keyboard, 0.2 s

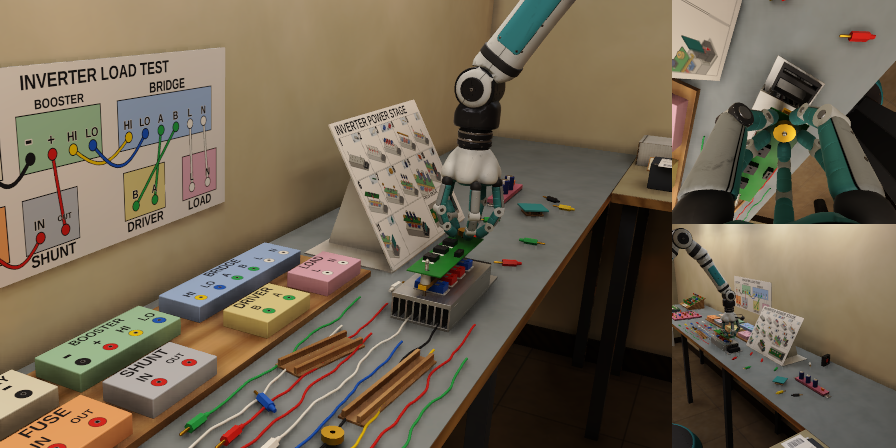R 252 414 1314, 0 100 0, 61 0 -79, 33, tips 0 -25 147, 23 -8 147, 15 20 146, -14 20 146, -24 -8 146. Base. Camera 523, 1 30 95, 100 -5 0

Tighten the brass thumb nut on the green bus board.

> q9
